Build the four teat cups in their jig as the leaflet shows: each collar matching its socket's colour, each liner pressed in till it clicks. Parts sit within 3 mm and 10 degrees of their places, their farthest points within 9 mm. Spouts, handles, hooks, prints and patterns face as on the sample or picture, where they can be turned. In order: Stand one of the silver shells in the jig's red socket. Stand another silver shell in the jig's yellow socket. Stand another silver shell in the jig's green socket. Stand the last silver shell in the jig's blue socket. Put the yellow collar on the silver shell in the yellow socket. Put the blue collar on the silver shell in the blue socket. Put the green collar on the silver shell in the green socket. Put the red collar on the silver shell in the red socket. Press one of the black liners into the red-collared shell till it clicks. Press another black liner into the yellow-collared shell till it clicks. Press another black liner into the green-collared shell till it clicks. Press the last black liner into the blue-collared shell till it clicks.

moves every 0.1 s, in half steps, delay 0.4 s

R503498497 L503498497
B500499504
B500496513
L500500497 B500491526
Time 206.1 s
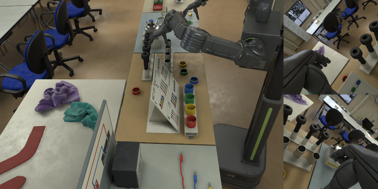C542 R568697659500600500407500537081t513490603i518589604m503590605r489590602l476588586e660628661 L508692575500600500593500463080t513510603i518411604m503410605r489410602l476412586e543640491

B499487540
B499483552
L503498500 B500480562
R502498499 B500478569
B500476575
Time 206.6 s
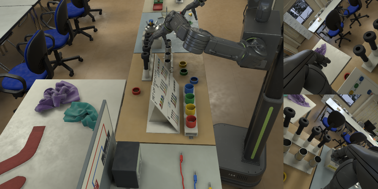C542 R563696657500600500405500532081t513490603i518589604m503590605r489590602l476588586e657628663 L508692570500600500595500468080t513510603i518411604m503410605r489410602l476412586e546640489

B500475578
B500475578
B500476576
B500477572
B500479565
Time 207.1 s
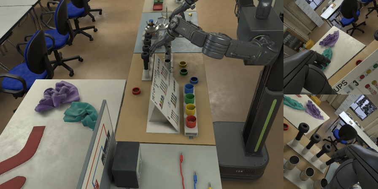C542 R541697643500600500400500509081t513490603i518589604m503590605r489590602l476588586e633628672 L509692546500600500600500492080t513510603i518411604m503410605r489410602l476412586e564640477

B500482556
B500486545
B500490532
B500494519
hold
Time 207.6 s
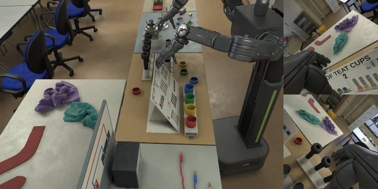C542 R523697624500600500402500483081t513490603i518589604m503590605r489590602l476588586e603628674 L516692522500600500598500518080t513510603i518411604m503410605r489410602l476412586e588640469

hold
hold
hold
hold
Rt500504501i500496501m500496500r500496500l500497502 L514500463
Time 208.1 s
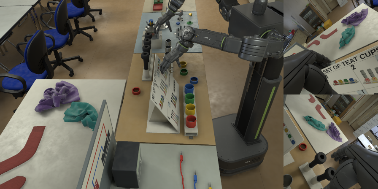C542 R518697616500600500403500474081t513490603i518589604m503590605r489590602l476588586e591628673 L520692514500600500597500526080t513510603i518411604m503410605r489410602l476412586e598640467

R503502503500498500500t500510501i500490501m500490500r500490500l500493504 L525500426
R509516521500488500500t500512503i500494502m500497501r500494500l500496502 L533500395
R514532543500476500500t500502500i500499500m500499500r500499500l500499500 L536500383e571520435
R519550567500464500500t500501500i500498500m500497500r500498500l500498501 L539500383e573520441
R520562582501456502500t501517501i500490501m500494500r500497500 L537500387e574522445
R522568588501452502500t502538497i499482501m500489500e545594561 L537500387e573526450
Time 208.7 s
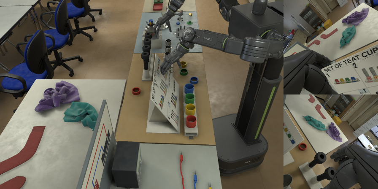C542 R517697617500600500403500474074t513496605i518582606m503583605r490583602l476583588e591629674 L522692508500600500597500526080t513510603i518411604m503410605r489410602l476412586e603642461

R522570588501448502500t500497499i500507498m500499500e542576545 L536500386e570528456
R521570586500448500500t499485498 L536502383e568530460
R524570586500448500500i501513497 L536504380e565530465
R522570588501450502500t500495499i501502498m500497500r500495500l500497501 L536502383e563530469
R522570590501450502500t500497500i500504498m500500499r500499500l501500500 L536500386e559528475
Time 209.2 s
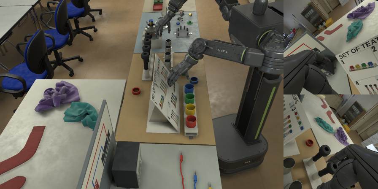C542 R521706630500600500412500453047t513514606i517569608m503578606r490580602l476580590e598644685 L528692486500600500597500526080t513510603i518411604m503410605r489410602l476412586e616645451

R522570590503450500500t500498500m500501500r500501500 L536500386e555528478
R522570590503450500500i500503499m500502500l500502499 L536500386e549524484
R522568590501448502500 L537500384
R522568588501450502500 L536502383
R521558576501456502500 L537502384
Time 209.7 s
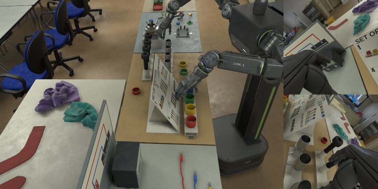C542 R525721647500600499434500425063t513502605i518577607m503577605r490577602l477578590e605654691 L535693462500600500597500526080t513510603i518411604m503410605r489410602l476412586e630652444

R517548561501464502500 L535502391
R512528540 L526500422
R506514521502488499500 L516500456
hold
hold
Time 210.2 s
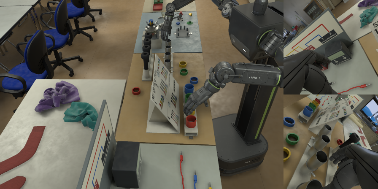C542 R529735665500600499464499407068t512500605i518580606m503579605r490580602l477578591e603663692 L542693439500600500597500526080t513510603i518411604m503410605r489410602l476412586e639657441

hold
hold
hold
hold
R504498499 L504498499
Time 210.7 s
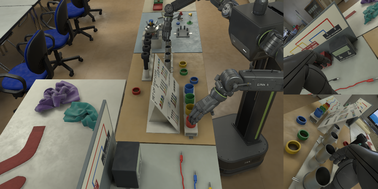C542 R530739670500600500473500404068t512499605i518580606m503579605r490580602l477578591e601666691 L545693429500600500597500526080t513510603i518411604m503410605r489410602l476412586e642659440

hold
hold
L503498500
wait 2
R500518500501500502500t500504500i500496500m500495500r500495500l500494501
R500538500t500510500i500490500m500489500r500489500l500489501
R500552500t500510500i500490500m500488500r500488500l500488500
R502550499t500510500i500490500m500488500r500488500
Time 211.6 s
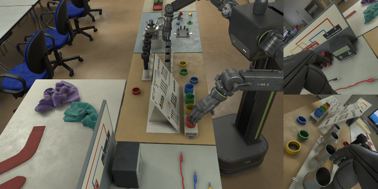C542 R530739670501600500473500404068t512499605i518580606m503579605r490580602l477578591e601666691 L545693429500600500597500526080t513510603i518411604m503410605r489410602l476412586e642659440

R503536500t500509500i500489500m500488500r500488500l499492499
R503522500t500510500i500489500m500488500r500488500l499495500
Rt500499500i500493500m500499500r500495500l500497500
Rt501511498i500496499m500498498
Rt502523494i500492497m500496497
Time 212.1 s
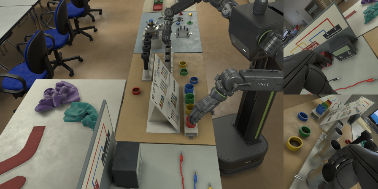C542 R530747670500600500473500404043t513511605i518568606m503565606r490565602l477564591e599669691 L545693429500600500597500526080t513510603i518411604m503410605r489410602l476412586e642659440

R501498502t503532491i499488496m500493497
R503476500t503528492i499485496
R502448499t503528492i499481496m501487497r500497500l500497500
R505420496t502524493i500482496m501488497
R512408493t502527492i499480496m501487497
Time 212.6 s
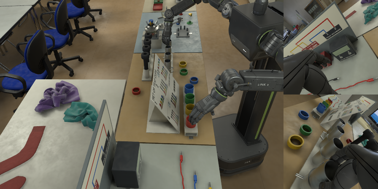C542 R530748670500600500473500404037t512515604i518564605m503563605r490558602l477560591e599670691 L545693429500600500597500526080t513510603i518411604m503410605r489410602l476412586e642659440

R540414470t502525493i499483496m501489497
R565426444t502528492i499482496m501488497
R581446416
R583464396
R566478379t502529491
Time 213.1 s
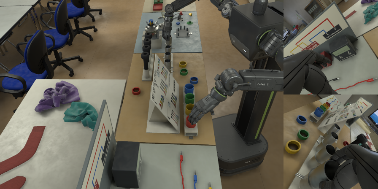C542 R531737670500600501473500404036t513515604i518564605m503562605r490555602l477557591e601665691 L545693429500600500597500526080t513510603i518411604m503410605r489410602l476412586e642659440

R546486370
R527490362e477490493
R516492358
R510492357
R508492354
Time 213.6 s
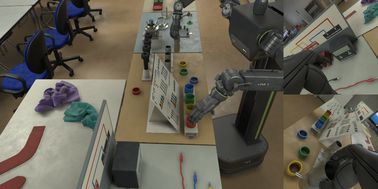C542 R544728651500600501473501404036t513515604i518564606m503562606r490555602l477557591e611651691 L545693429500600500597500526080t513510603i518411604m503410605r489410602l476412586e642659440

R508492354
R508494354496500501500
R503492358e430754472
R498492362497504503500e421766435
R495488362e406714401
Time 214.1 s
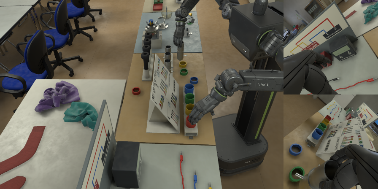C542 R547727623500600502474502404036t513515604i518564606m503562606r490555602l477557591e604652690 L545693429500600500597500526080t513510603i518411604m503410605r489410602l476412586e642659440

R499486356e392634387
R503486353e386570386
R505488354e389528392
R507490357e392502390
R507492360e399484389
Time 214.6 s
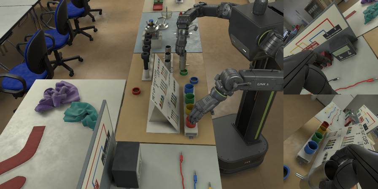C542 R547726594500600501473501404036t513515604i518564606m503562606r490555602l477557591e588694683 L545693429500600500597500526080t513510603i518411604m503410605r489410602l476412586e642659440

R505492361e406470385
R504494360e415458383
R503494361e427456379
R504496363e437452376
R504496363e452462369
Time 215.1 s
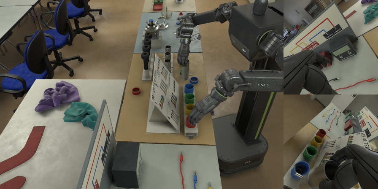C542 R547724564500600501473501404036t513515604i518564606m503562606r490555602l477557591e566703659 L545693428500600500597500526080t513510603i518411604m503410605r489410602l476412586e642659440

R504496363
R503496361
R504496363
R503496361
R503500361
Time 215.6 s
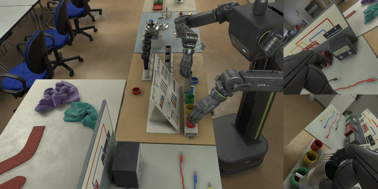C542 R547723535500600501473501404036t513515604i518564606m503562606r490555602l477557591e550694634 L545693428500600500597500526080t513510603i518411604m503410605r489410602l476412586e642659440

R504506363
R503512368e530478372
R502518385e529464391
R501522409e526458414
R500516446e517468445
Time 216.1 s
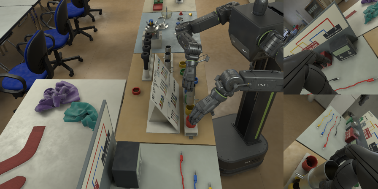C542 R547723506500600502473501404036t513515604i518564606m503562606r490555602l477557591e549692605 L545693428500600500597500526080t513510603i518411604m503410605r489410602l476412586e642659440

R498508476
hold
hold
hold
hold
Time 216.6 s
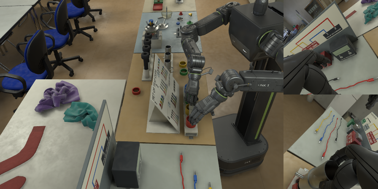C542 R548727486499600502473501404036t513515604i518564606m503562606r490555602l477557591e554685584 L545694428500600500597500526080t513510603i518411604m503410605r489410602l476412586e642659440

hold
hold
R501498507
hold
Rt501528492m501487496
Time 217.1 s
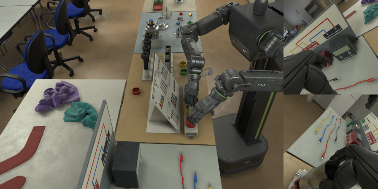C542 R547727485500600500473500404036t513515604i518564606m503562606r490555602l477557591e554685583 L545693428500600500597500526080t513510603i518411604m503410605r489410602l476412586e642659440

hold
hold
R499504506498496501500
R496516508498492501500e498502504
R496530508498492501500e500508503
R498542507500494500500e504516499
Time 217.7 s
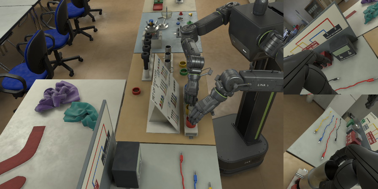C542 R547727486500600500473500404036t512515604i518564606m504562606r490555602l477557591e554685584 L545693428500600500597500526080t513510603i518411604m503410605r489410602l476412586e642659440

R500550503e509526495
R503556503e511530494
R504548502e511528494
R503536503e509522498
R503524503e506512495
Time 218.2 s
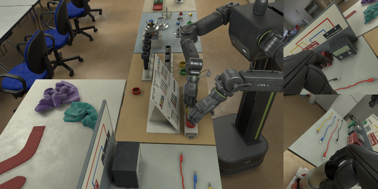C542 R546732487499600500476500403036t512515604i518564606m504562606r490555602l477557591e554686585 L545693428500600500597500526080t513510603i518411604m503410605r489410602l476412586e642659440

R501514504
hold
hold
Rt503529492
hold
